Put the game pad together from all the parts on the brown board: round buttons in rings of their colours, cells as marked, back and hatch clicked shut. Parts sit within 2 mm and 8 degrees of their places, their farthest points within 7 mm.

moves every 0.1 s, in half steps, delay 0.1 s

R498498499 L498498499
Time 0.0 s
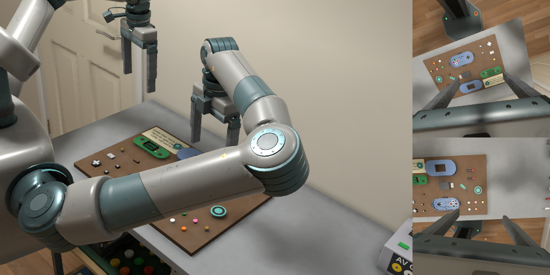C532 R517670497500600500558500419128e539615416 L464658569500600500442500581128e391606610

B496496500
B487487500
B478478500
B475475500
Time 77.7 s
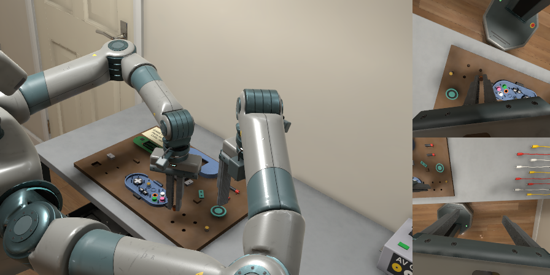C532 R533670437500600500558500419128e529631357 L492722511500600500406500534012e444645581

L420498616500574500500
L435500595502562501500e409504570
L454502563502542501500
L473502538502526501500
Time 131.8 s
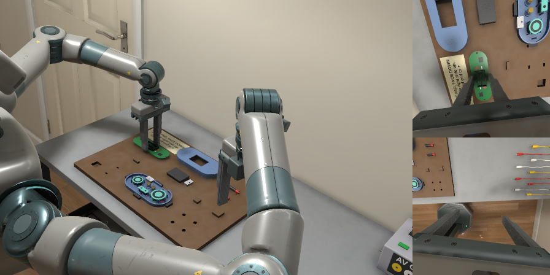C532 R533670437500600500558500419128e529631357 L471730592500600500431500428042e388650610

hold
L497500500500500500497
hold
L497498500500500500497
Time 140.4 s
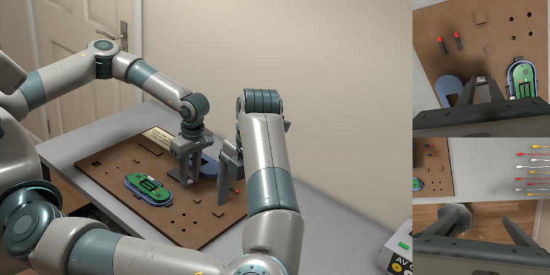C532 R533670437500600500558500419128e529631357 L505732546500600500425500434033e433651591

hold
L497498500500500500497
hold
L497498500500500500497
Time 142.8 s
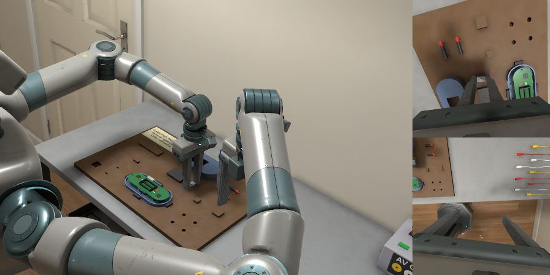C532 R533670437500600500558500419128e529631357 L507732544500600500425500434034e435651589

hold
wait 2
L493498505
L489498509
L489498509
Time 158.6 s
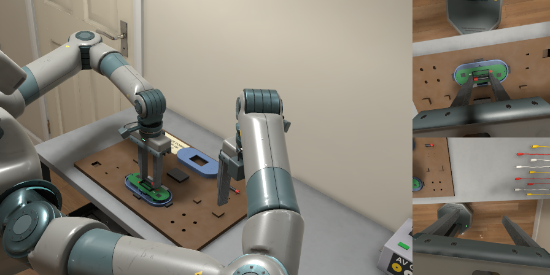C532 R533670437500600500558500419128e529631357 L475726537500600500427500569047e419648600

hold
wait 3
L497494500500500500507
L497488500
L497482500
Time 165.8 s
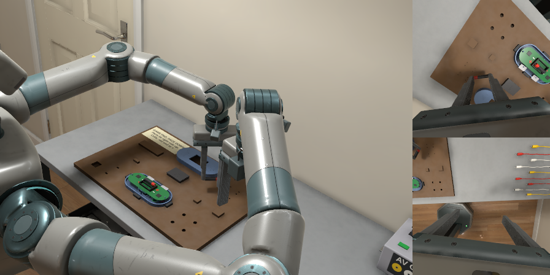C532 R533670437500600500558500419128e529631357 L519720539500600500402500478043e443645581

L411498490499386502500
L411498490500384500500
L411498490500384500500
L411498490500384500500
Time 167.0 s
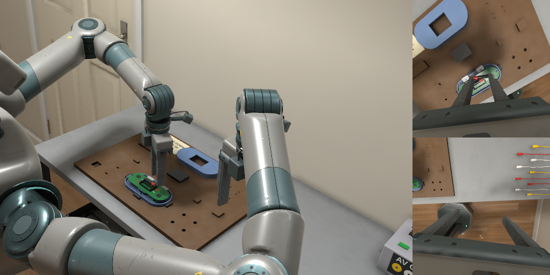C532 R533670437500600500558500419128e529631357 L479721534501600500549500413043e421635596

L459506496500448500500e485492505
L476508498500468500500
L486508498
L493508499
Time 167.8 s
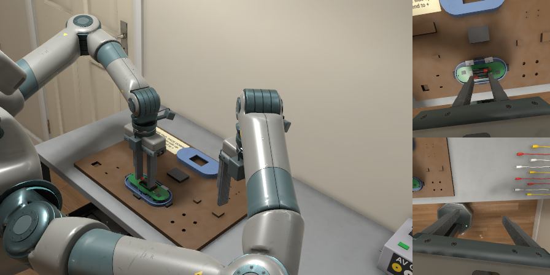C532 R533670437500600500558500419128e529631357 L472723533500600500573500431043e419635597

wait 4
L499500502
L499504502
L499508502
L497510500
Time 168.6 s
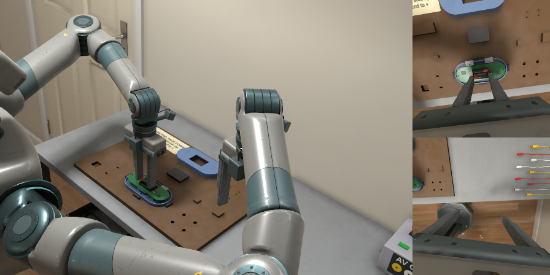C532 R533670437500600500558500419128e529631357 L472723534500600500573500431043e419635597

L497508500
L497508500
hold
hold
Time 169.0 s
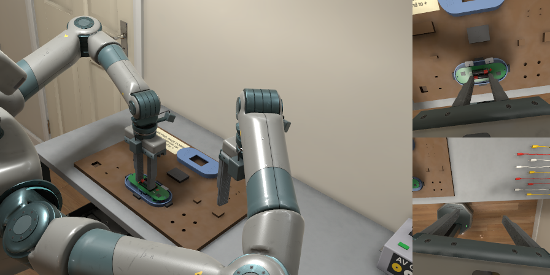C532 R533670437500600500558500419128e529631357 L472725534500600500573500431043e419636597

hold
L497500500500500500504
hold
hold
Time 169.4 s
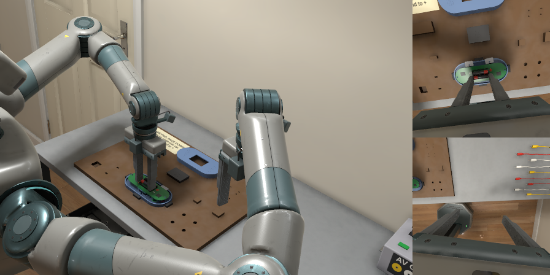C532 R533670437500600500558500419128e529631357 L472725534500600500573500431047e419636597

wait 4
L498494499
L497490500
L502486504
L504486508
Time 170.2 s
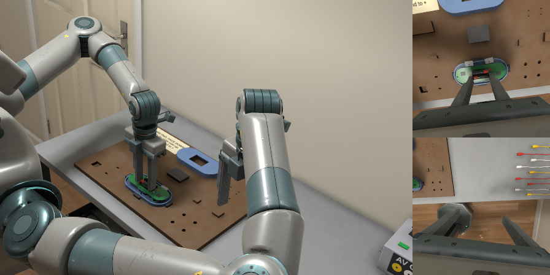C532 R533670437500600500558500419128e529631357 L472725534500600500573500431047e419636597

hold
L503494505
L500496503
hold
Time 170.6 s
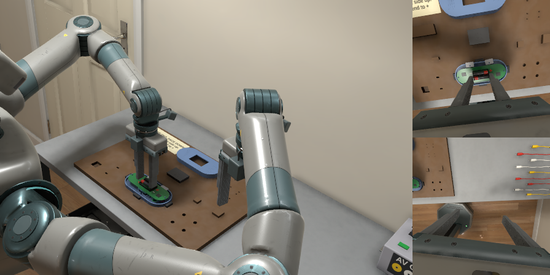C532 R533670437500600500558500419128e529631357 L473723535500600500573500431047e419635597

hold
hold
L502500504500500500471
L504502508
L504506508
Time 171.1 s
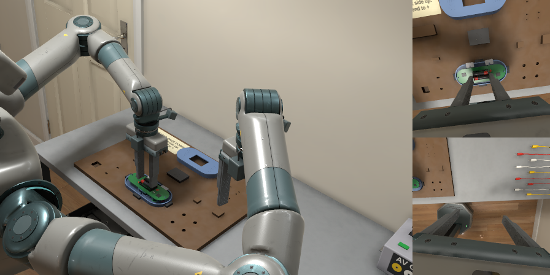C532 R533670437500600500558500419128e529631357 L474723535500600500573500431021e419636597

L500510506
L499514502
L499516502
L499520502
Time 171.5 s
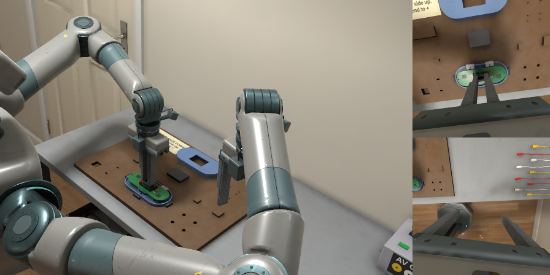C532 R533670437500600500558500419128e529631357 L474724536500600500573500431018e419636597

L497526500
L497526500
L497528500
hold
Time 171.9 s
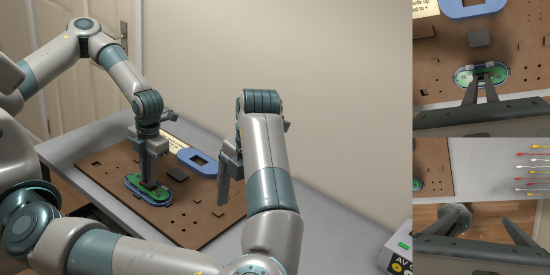C532 R533670437500600500558500419128e529631357 L474725536500600500573500431018e419637598

hold
L497518500
L497512500
L497506500
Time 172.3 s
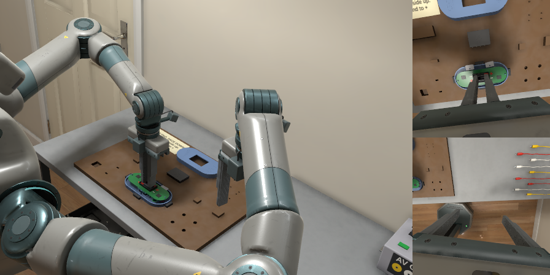C532 R533670437500600500558500419128e529631357 L474726536500600500573500431018e420638597

L497500500
L497498500
hold
hold
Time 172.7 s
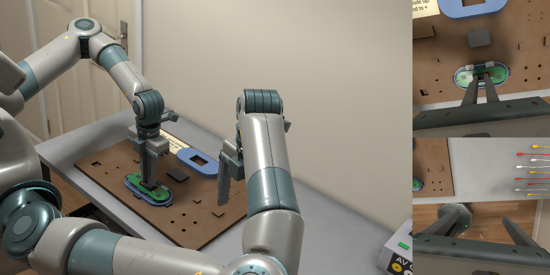C532 R533670437500600500558500419128e529631357 L474725536500600500573500431018e419638597

hold
L496490499500500500540
L497484500500500500540
L500480503500502500540
L505482507500508500537
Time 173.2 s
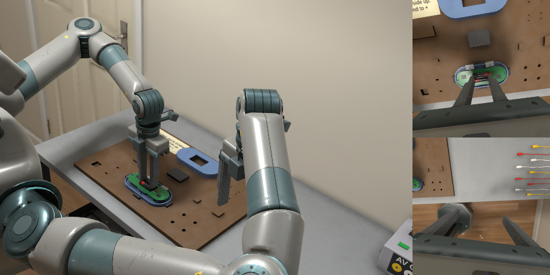C532 R533670437500600500558500419128e529631357 L474724536500600500573500431061e419636597

L516486519500522500500
L532490533500540500500e499500502
L551494551500564500500
L568496568500584500500
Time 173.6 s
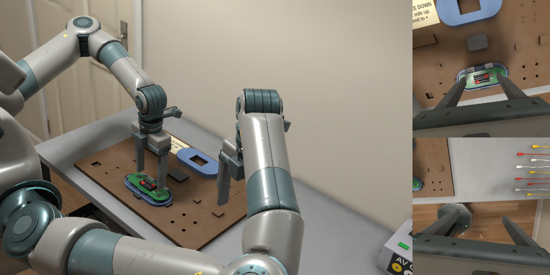C532 R533670437500600500558500419128e529631357 L477722538500600500566500424092e419636598

L579498580500598500500
L587498587500608497500
L591500590500612497500
L590500592500614497500e528526489
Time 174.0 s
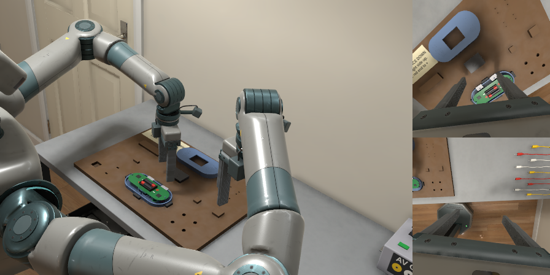C532 R533670437500600500558500419128e529631357 L490722551499600500514500401092e421641597

L590500589501612498500
L584500587501606498500
L573502575501592498500
L559504560501574498500
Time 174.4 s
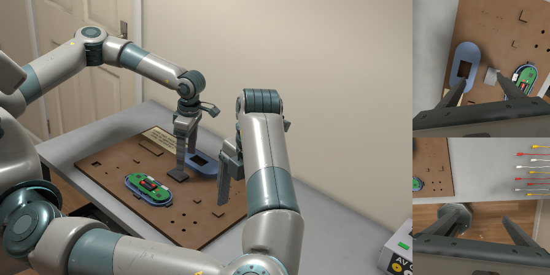C532 R533670437500600500558500419128e529631357 L505722565499600499456499410092e427644595

L539508541501550498500
L522510524503530497500
L511508512
L503508505501506498500
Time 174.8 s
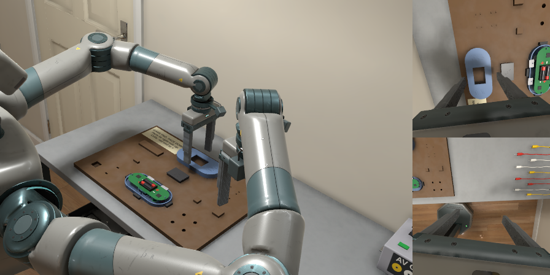C532 R533670437500600500558500419128e529631357 L512723572499600500433499426092e429647593

hold
L497504500
hold
hold
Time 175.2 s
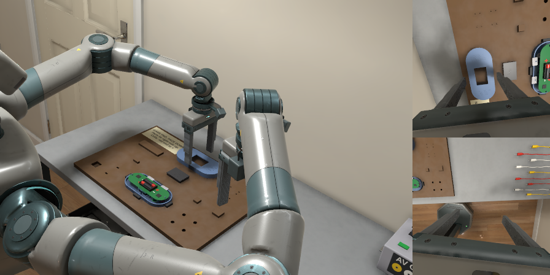C532 R533670437500600500558500419128e529631357 L512725572500600500432500427092e430647593

hold
L498508499498502499500
L500518497
L500526497
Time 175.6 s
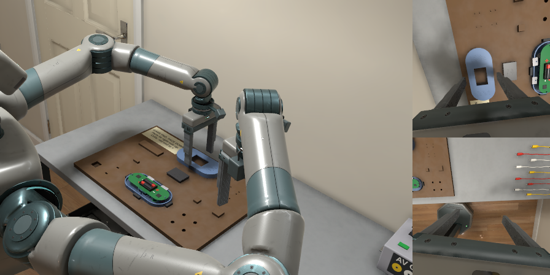C532 R533670437500600500558500419128e529631357 L512725572500600500431500427092e430648593

L500528500
L499522502
L497514500
hold
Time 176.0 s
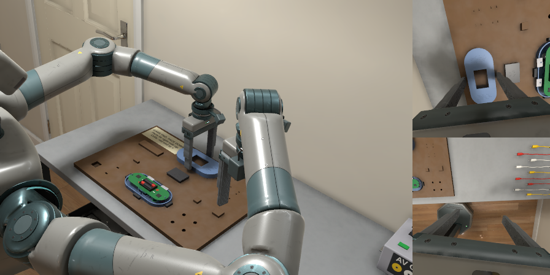C532 R533670437500600500558500419128e529631357 L512730572500600500431500428092e430651593

L497502500
hold
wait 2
L497498500500500500460
L497498500500500500460
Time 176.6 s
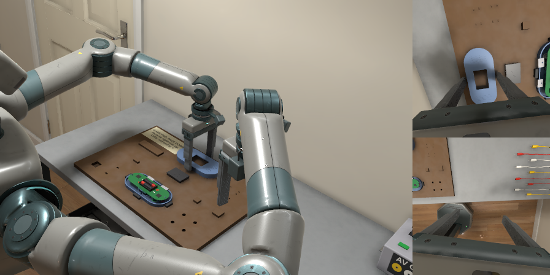C532 R533670437500600500558500419128e529631357 L512730572500600500431500428092e430651593

L497498500500500500460
L497498500500500500490
L497498500500500500490
L497498500500500500490
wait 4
L498492499
L498486499
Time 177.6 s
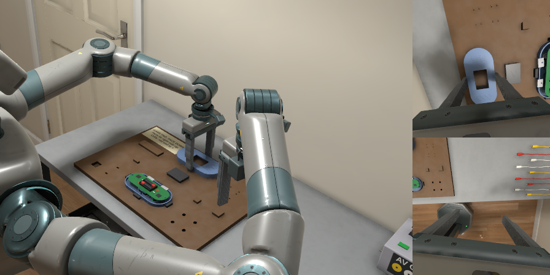C532 R533670437500600500558500419128e529631357 L512730572500600500431500428079e430651593

L498478499
L497472500
L494460498
L488452492
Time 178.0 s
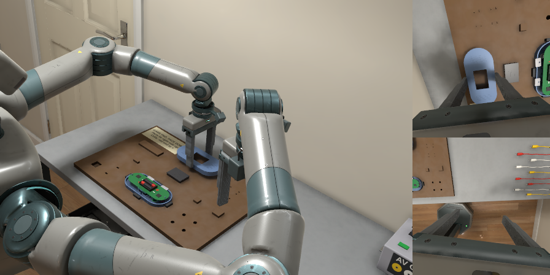C532 R533670437500600500558500419128e529631357 L512726572500600500431500428079e430649593

L473452477
L453462460
L428476436e467472517
L410484418e462476520
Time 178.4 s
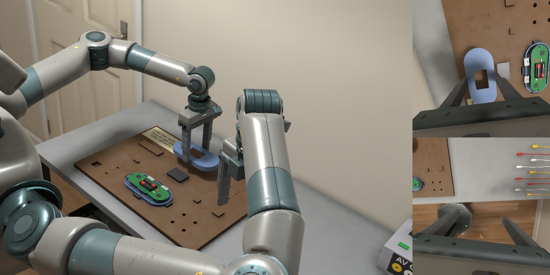C532 R533670437500600500558500419128e529631357 L508721568500600500431500428079e428646594

L393492401e459476520
L383496393e464482517
L380500391499498502500e474488512
L385502394e478490510
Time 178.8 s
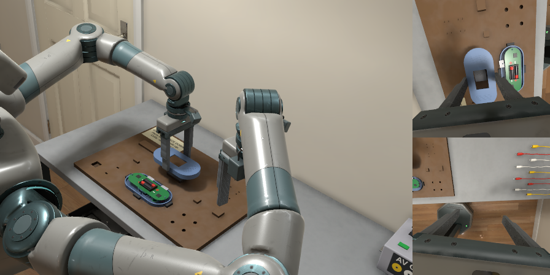C532 R533670437500600500558500419128e529631357 L492719552501600501431501428079e421641597

L399502409
L417504427
L443508449
L465510470
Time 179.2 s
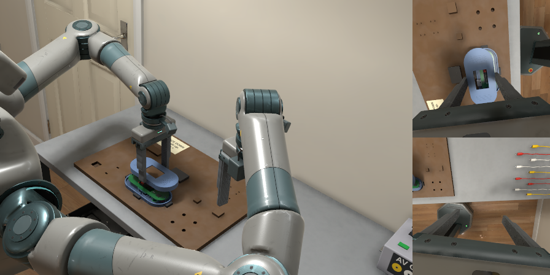C532 R533670437500600500558500419128e529631357 L477720538501600500432501427079e418639599

L482510484
L491510495
hold
L497504500
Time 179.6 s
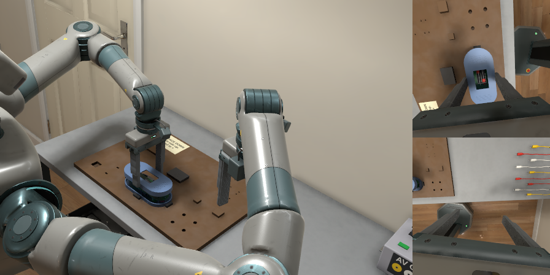C532 R533670437500600500558500419128e529631357 L474722536500600500432500427079e418640599

hold
hold
hold
L498504499
L498510499
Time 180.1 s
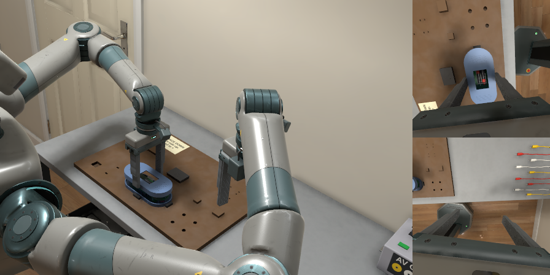C532 R533670437500600500558500419128e529631357 L474722536500600500432500427079e418641599

L497518500
L497522500
L497522500
L497522500
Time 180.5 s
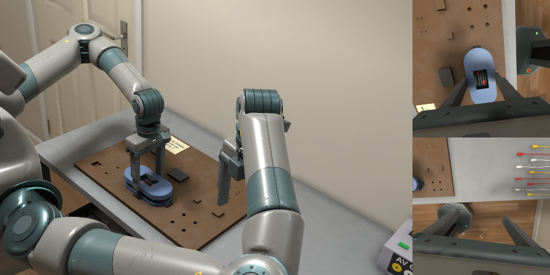C532 R533670437500600500558500419128e529631357 L474726536500600500432500427079e419643599

L497518500
L497512500
L497506500
hold
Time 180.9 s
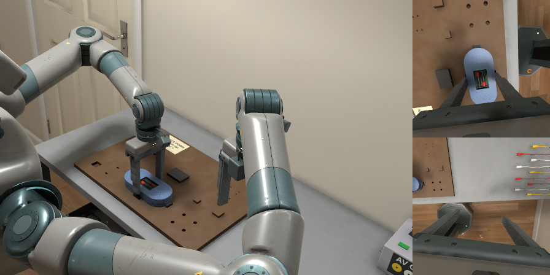C532 R533670437500600500558500419128e529631357 L474728535500600500432500427079e419645599

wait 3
L499506502
L497512500
L497518500
L497526500
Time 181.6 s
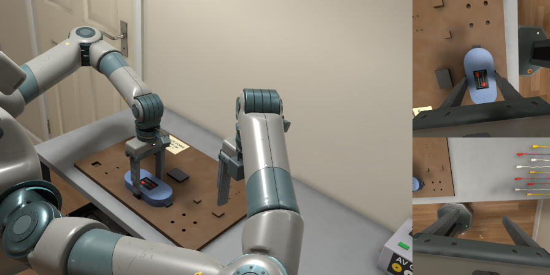C532 R533670437500600500558500419128e529631357 L474728535500600500432500427079e419645599

L497532500
L497536500
L496536502
L496534502
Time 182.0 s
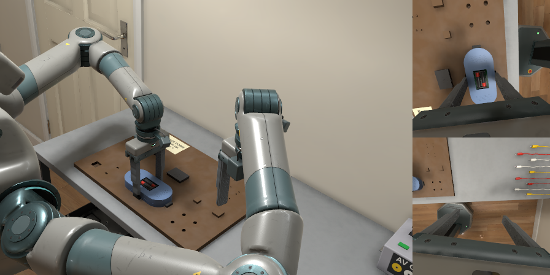C532 R533670436500600500558500419128e529631357 L474729535500600500432500427079e420645599

L496526502
L496518502
L496508502
L497502500
